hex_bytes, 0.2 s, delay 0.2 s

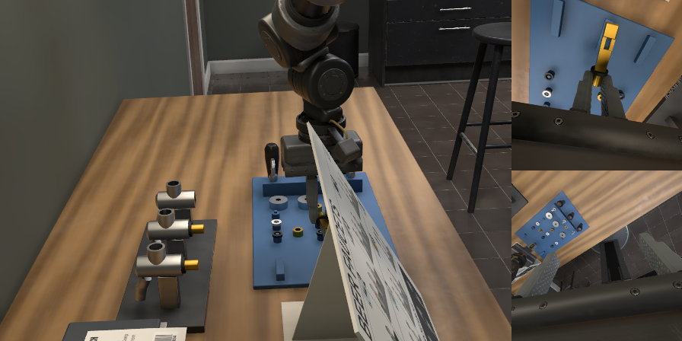R 98 41 1325, 0 100 0, 36 0 93, 110. L 75 473 915, 0 100 1, -99 0 -10, 13. Camera 552, -2 40 92, 100 5 0

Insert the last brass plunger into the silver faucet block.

80080080080080080000071388D79D80A80B698FFF
